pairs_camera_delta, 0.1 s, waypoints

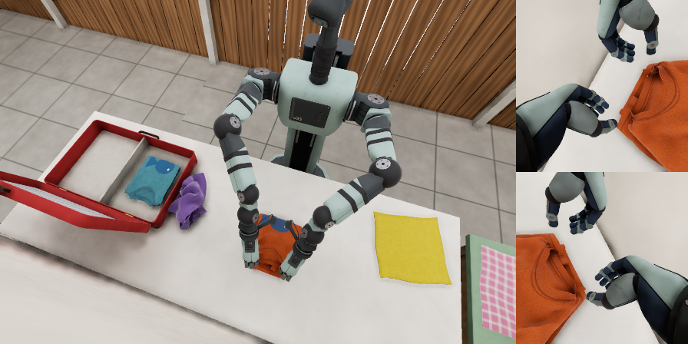R -14 305 974, 2 49 87, 3 87 -49, 22, tips 13 22 105, 18 56 105, 3 56 105, -10 57 102. L 101 337 956, 0 48 87, 59 -70 39, 22, tips 13 -22 105, 18 -57 105, 4 -57 105, -10 -57 102. Base. Camera 1082, 0 -48 -87

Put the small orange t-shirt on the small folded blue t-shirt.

R: position x=+2 y=-1 z=+9 rotation rx=+0.0 ry=+0.0 rz=-0.1 grip=+9 thumb thumb_x=+0 thumb_y=-5 thumb_z=+0 index index_x=+0 index_y=+5 index_z=+0 middle middle_x=+0 middle_y=+5 middle_z=+0 ring ring_x=+0 ring_y=+5 ring_z=+0 | L: position x=+1 y=-2 z=+9 grip=+9 thumb thumb_x=+0 thumb_y=+5 thumb_z=+0 index index_x=+0 index_y=-5 index_z=+0 middle middle_x=+0 middle_y=-5 middle_z=+0 ring ring_x=+0 ring_y=-5 ring_z=+0 | base forward=+0 left=+0 turn_left=+0.0
